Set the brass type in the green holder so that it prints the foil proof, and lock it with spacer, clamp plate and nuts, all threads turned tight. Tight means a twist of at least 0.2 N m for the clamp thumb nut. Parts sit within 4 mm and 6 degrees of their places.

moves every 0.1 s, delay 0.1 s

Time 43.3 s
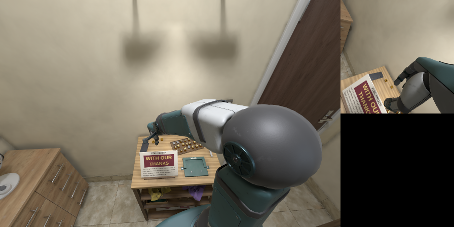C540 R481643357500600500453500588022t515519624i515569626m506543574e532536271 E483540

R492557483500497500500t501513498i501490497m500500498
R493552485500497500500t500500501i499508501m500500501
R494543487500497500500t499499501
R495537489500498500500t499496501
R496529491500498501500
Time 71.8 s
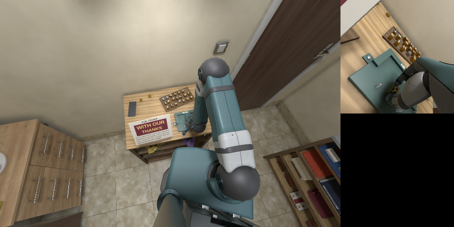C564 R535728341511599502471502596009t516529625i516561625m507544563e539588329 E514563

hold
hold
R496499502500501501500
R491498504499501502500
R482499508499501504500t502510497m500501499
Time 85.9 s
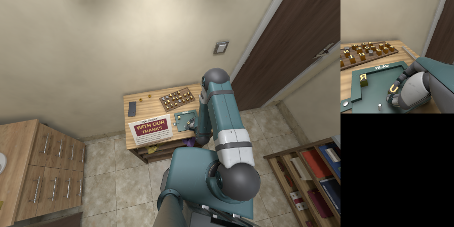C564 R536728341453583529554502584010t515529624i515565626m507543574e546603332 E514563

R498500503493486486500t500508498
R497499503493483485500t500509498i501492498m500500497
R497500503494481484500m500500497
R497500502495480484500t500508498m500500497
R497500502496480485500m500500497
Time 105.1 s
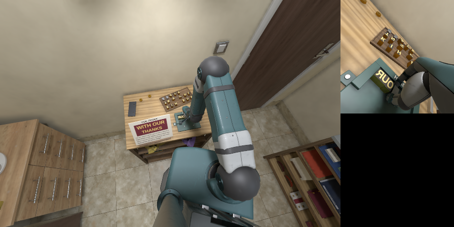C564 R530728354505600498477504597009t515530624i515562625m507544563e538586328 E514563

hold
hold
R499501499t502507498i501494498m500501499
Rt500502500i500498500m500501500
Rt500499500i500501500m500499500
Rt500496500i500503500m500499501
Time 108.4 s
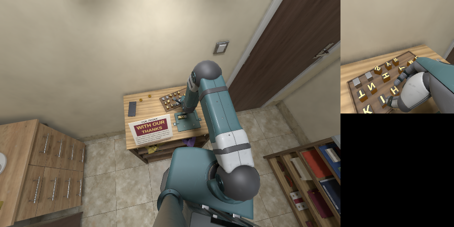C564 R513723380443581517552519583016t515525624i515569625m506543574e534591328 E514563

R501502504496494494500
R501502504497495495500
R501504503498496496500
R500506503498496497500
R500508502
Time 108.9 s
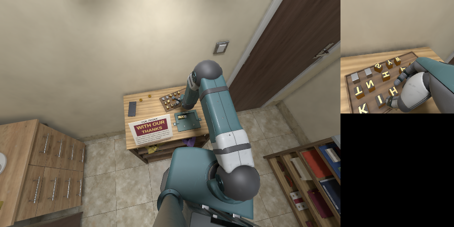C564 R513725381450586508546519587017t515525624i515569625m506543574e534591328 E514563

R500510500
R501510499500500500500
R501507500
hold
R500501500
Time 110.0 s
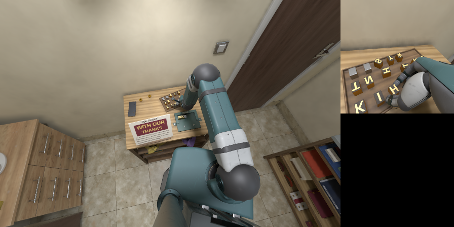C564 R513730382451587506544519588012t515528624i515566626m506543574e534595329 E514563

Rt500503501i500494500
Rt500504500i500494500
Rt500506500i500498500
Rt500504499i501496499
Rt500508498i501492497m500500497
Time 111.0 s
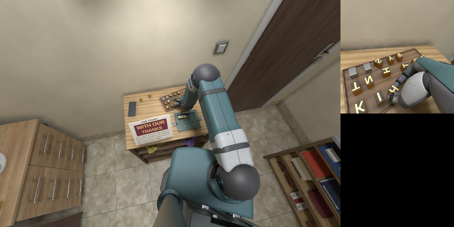C564 R513730382451587506544519588004t515532624i516559625m506544570e534595329 E514563

Rm500500497
hold
Rm500500497
R500499500
R500495500m500500497
R500489500
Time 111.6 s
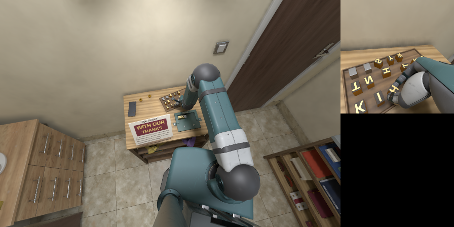C564 R513730382451587506544519588004t515533624i516560626m506544566e534595329 E514563

R501479499
R503472495501500500500m500501498
R511474480502502501500
R519482465503503501500
R524490454504504501500
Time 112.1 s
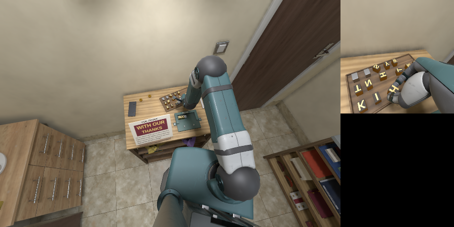C564 R517718376451587508546518587004t515533624i516560626m506545563e535585327 E514563

R526497449505505501500
R527503447505505501500
R527508447505506501500
R524511453504506501500
R520513461504505501500
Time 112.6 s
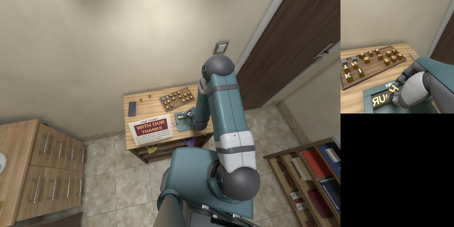C564 R531719350450584521553511584004t515533624i516560626m506545563e542585328 E514563

R513518475
R507522487501502500500
R503518496
R501511499499499499500t503509498
R499505501496494494500
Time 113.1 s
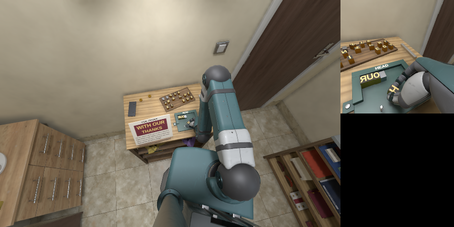C564 R536727341451583525557509582004t515533624i516560626m506545563e545599332 E514563

R498502502493488489500
R498500503492484486500
R498500503493481485500
R497500502494479484500
R497500502494477484500
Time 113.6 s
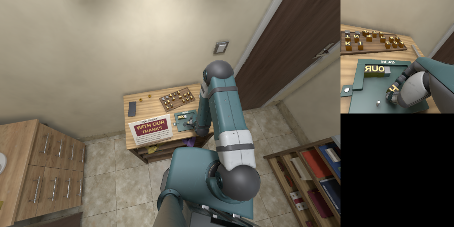C564 R535728341467594505536508593005t518532625i516559625m506545563e545593331 E514563

R497500502495477485500t499510497i501490497
R496500501497476485500
R496501501499475486500
R497501500500475486500
R497501499501475486500
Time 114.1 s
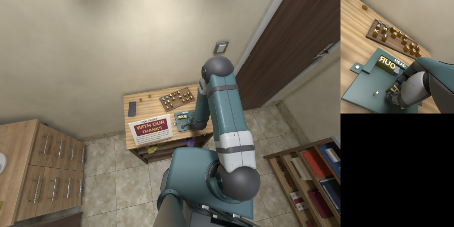C564 R535728342495600491495508600004t517532625i516559625m506545562e542586329 E514563

R496501499503475486500
R496501499504475487500
R497502498505476487500
R498502497506476486500
R498502497508476487500
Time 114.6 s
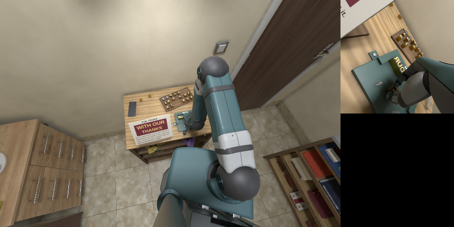C564 R535728341520598500458509590004t517533624i516559625m506545562e538586328 E514563

R498502497509479488500
R499502497509481489500t499509497
R500502497509484490500
R500502498508488492500
R500502499504493496500
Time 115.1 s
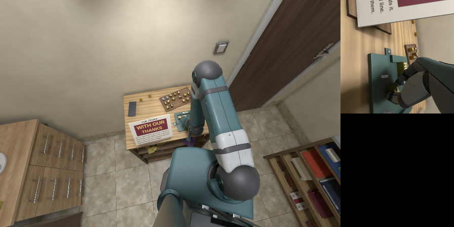C564 R535729341537589528428509569004t516533624i516559625m506545562e534591329 E514563

hold
hold
R501500500501500500500t500507498i501493498
Rt500502499i500498499
R500500499t500499500i500501500
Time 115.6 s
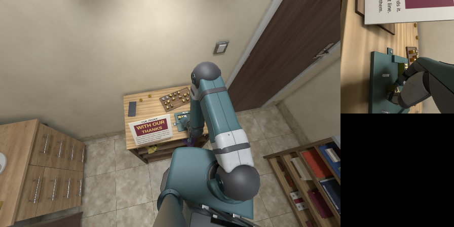C564 R535729341538587532425509566005t516532624i516559625m506545562e534593329 E514563

R500499500499502501500t500497500i500503500
R501498501496507505500t500495500i500505500
R501497502493513509500t500490500i500512500m500499505
R502496503490520512500t499493500i499509500m500499504
R503496503490525515500t499496500m500499508
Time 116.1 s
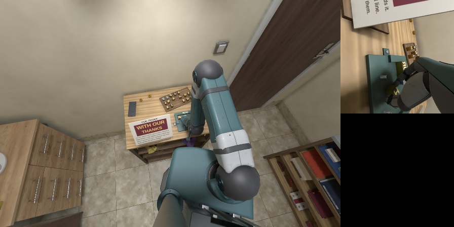C564 R535728341534592521434508575016t516525624i516568625m506544565e535590328 E514563

R503496503491527516500m500500506
R504496502493528516500m500500506
R504496502495528517500t500501500m500500502
R504498501497529517500m500500502
R504500500499528517500m500500502
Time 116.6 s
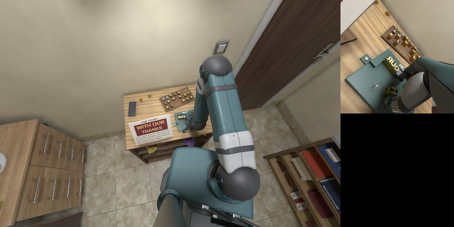C564 R535726341508600496476505597019t515523624i515571625m507543572e540585328 E514563

R505501499500528517500
R505501499502527518500
R505502498504527518500
R504503497506525518500
R504503497507523518500
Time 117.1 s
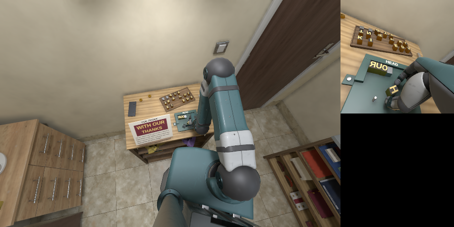C564 R536727341474596504525503597019t515523624i515571625m507543574e544589330 E514563

R503503497507519515500
R503503498506513512500
R501502499504507506500
hold
R500500500
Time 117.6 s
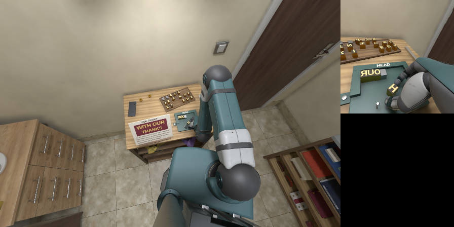C564 R536728341457588521548502588019t515523624i515571625m507543574e546599332 E514563

R500499500500500500500
Rt500504500i500495500
R499500500
Rt500504500i500494500
R499500500t500504500i501494500
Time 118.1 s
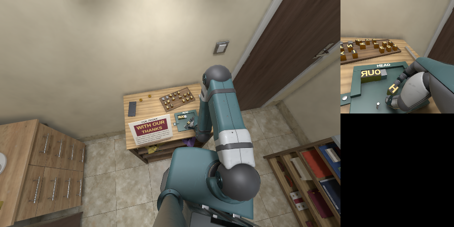C564 R536728341457588521548502588014t515527624i515567626m507543574e546599332 E514563

Rt500504500i501494500
Ri500499500
Ri500496498
Rt501506498i501492497m500500497
R500500500500499499500t500508497i501490497
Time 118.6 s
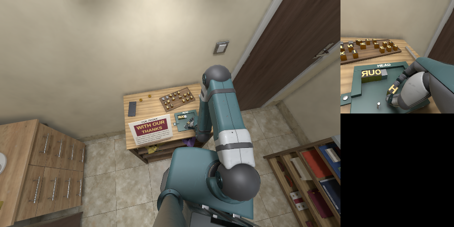C564 R536728341457588521548502588010t515529625i515564625m507543574e545599332 E514563

R499501501498494495500m500500497
R498501502495488490500t501509498m500500497
R497501502494483486500m500500497
R496501502494480484500m500500497
R496501502496479484500
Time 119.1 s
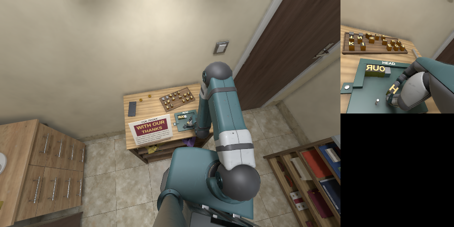C564 R536728341467594511534501594009t516529624i515562625m507543570e544594331 E514563

R496500502497478484500m500500497
R496501501498477484500
R496501500499476484500
R496501499500478486500t499508498m500500497
R496501500501480487500
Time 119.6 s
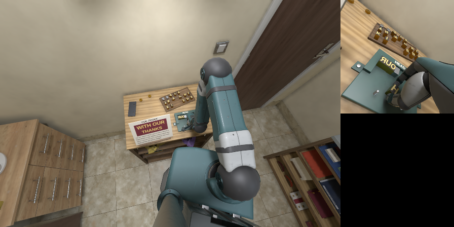C564 R535728341497600498490502600009t516529624i515562625m507544566e541589329 E514563

R497501500502483489500
R499501500502487492500t500508498m500501499
R499501499501493495500
hold
R500501500
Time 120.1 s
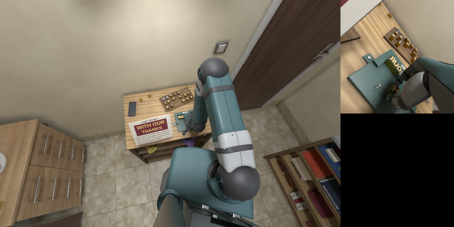C564 R534728341512599502468502595009t515530624i515562625m507544563e539588329 E514563

hold
R501501500501500500500
R502499500501499499500
R505498501501498498500
R508498508501499498500
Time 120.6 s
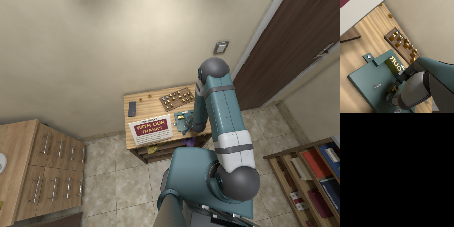C564 R535728341513599503467502594009t515530624i515562625m507544563e539588329 E514563

R510499514501500498500
R505499520
R499500523
R496500523
R495500520
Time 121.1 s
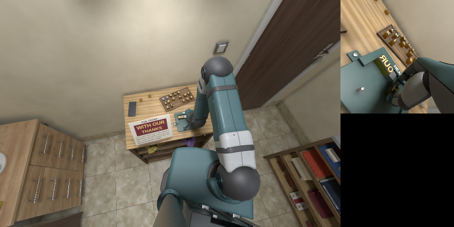C564 R537728349516599504466502594009t515530624i515562625m507544563e541587329 E514563

R494499513500500501500
R492500506499500501500
R493500501499500501500
R495500499500500501500
hold
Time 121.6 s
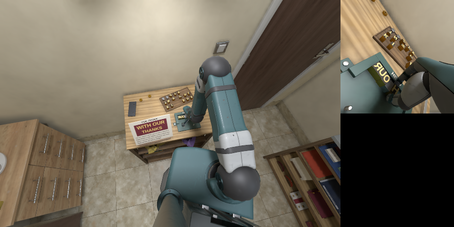C564 R534728355515599503466502594009t515530624i515562625m507544563e540586328 E514563

hold
R499501500t502506499i501494499
Rt500502500i500498500
Rt500499500i500501500
Rt500497500i500504500
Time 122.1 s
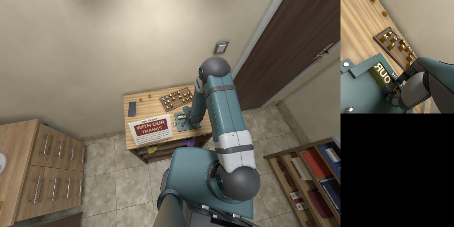C564 R533728355514599503466502594010t514529624i515563625m507544563e539587328 E514563

R500496499t500496500i500504500
R500490498
R499482500i500503500m500499504
R496477506500498500500t501499500m500499507
R485482520499495498500i500502500m500498507
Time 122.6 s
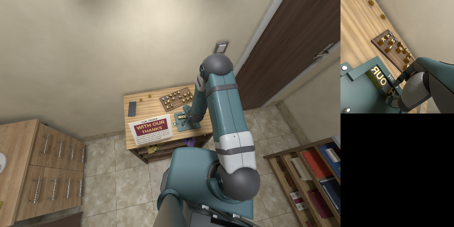C564 R533724355514599503466502594016t514525624i515567625m507544564e539583327 E514563

R473491534499491497500m499500506
R464496545499489496500m499500505
R458498548499487496500m500500502
R453500543499485495500m500501502
R449503533499483494500
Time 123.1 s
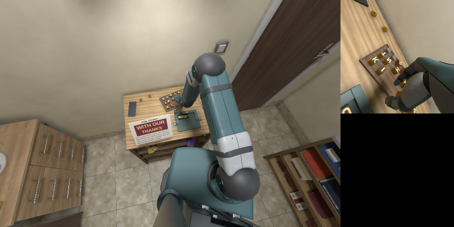C564 R517719375520598505449506586017t515525624i515569625m506543573e532580324 E514563

R451506519499483494500
R457508505500484495500
R467508496501487496500
R477506493501490497500
R487504495
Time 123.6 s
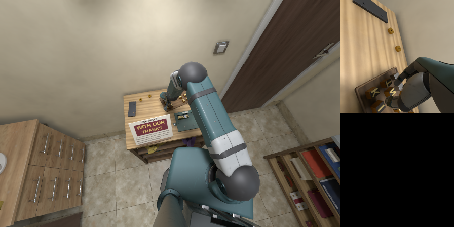C564 R496722382528595510428513568017t515525624i515569625m506544574e520588323 E514563

hold
R499500499500500500500
hold
hold
R500500501499502501500
R500500501498504502500
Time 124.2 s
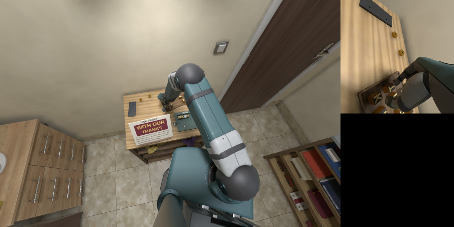C564 R493723381528595511426514566017t515525624i515569625m506544574e518589323 E514563

R500500502497507503500
R501500502496510504500
R501501502495513506500
R501501503494515507500
R501501503495516507500
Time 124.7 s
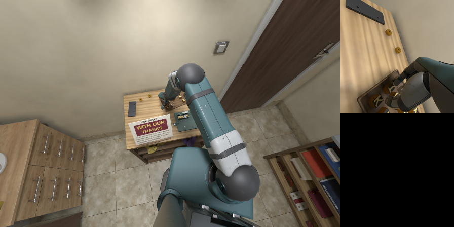C564 R493723381523597501436514576017t515525624i515569625m506544574e519589323 E514563

R501501503495516507500
R501501503496516507500
R502501503497516507500
R502501502497515507500
R501500502497514507500
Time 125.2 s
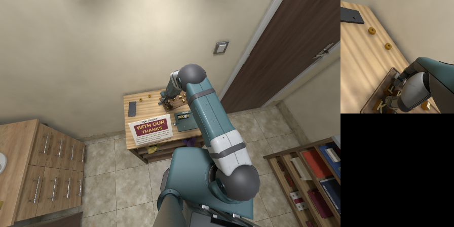C564 R493724382508599488459514590017t515525624i515569625m506544574e521591324 E514563

R501501501498514507500
R502501501499513507500
R502501501499511506500
R501501501499510505500
R501501501499509505500
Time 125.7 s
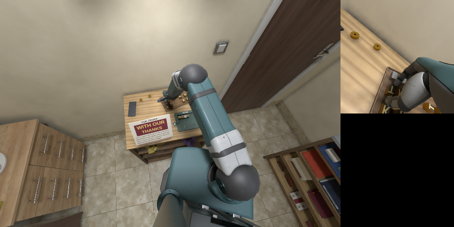C564 R493724383492598485481514597017t515525624i515569625m506544574e522591325 E514563

R502501501499509505500
R502501501500508504500
R501502500500506504500
R500507500
R500512500500501501500
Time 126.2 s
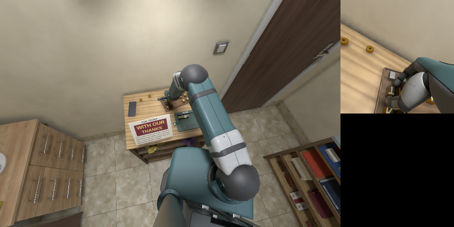C564 R493725384482597485494514599017t515525624i515569625m506544574e522592325 E514563

R500511500
R501508500
R501505500500500500500
hold
hold
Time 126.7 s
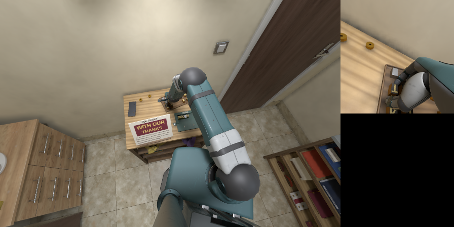C564 R493730384481597485495514599017t515525624i515569625m506544574e522597326 E514563

hold
Rt500505500i500495500
hold
Ri500495500
Rt500504500i500494500
Rt500502499i500497499
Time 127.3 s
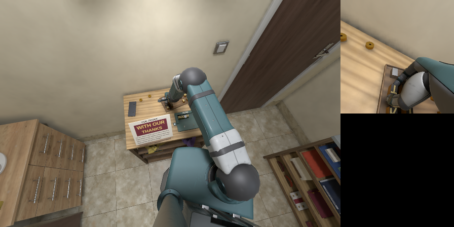C564 R493730384481597486495514599011t515528624i515566626m506544574e522597326 E514563

Rt501505498i501494498m500500498
Rt501509497i502491497m500500497
Ri501492498
R500496500m500500497
R500492500m500500497
